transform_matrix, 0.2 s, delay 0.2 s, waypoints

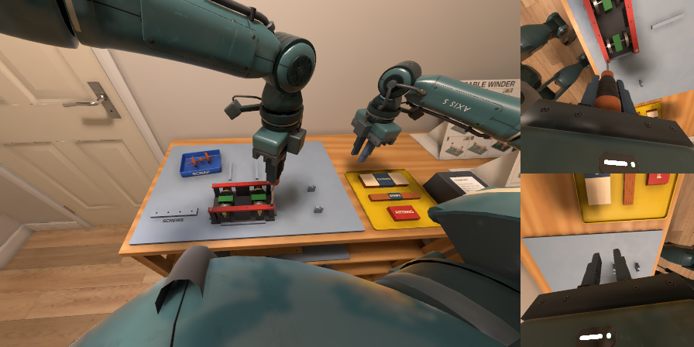R 390 -430 158, -1 0 -100, -100 8 0, 23. L 347 -139 222, 0 0 -100, 67 -74 0, 29. Base. Head -18 47. Camera 105 -24 499, 65 -21 -73, -31 -95 0
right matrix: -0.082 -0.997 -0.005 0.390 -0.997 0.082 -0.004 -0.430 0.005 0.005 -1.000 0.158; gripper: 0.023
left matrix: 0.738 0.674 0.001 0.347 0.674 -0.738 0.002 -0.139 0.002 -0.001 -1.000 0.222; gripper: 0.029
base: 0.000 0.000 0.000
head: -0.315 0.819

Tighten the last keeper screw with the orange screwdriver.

right matrix: -0.084 -0.996 -0.005 0.391 -0.996 0.084 -0.001 -0.429 0.002 0.005 -1.000 0.157
left matrix: 0.954 0.300 -0.008 0.346 0.300 -0.954 -0.001 -0.138 -0.008 -0.002 -1.000 0.217; gripper: 0.000
base: -0.001 0.000 0.000
head: -0.314 0.819
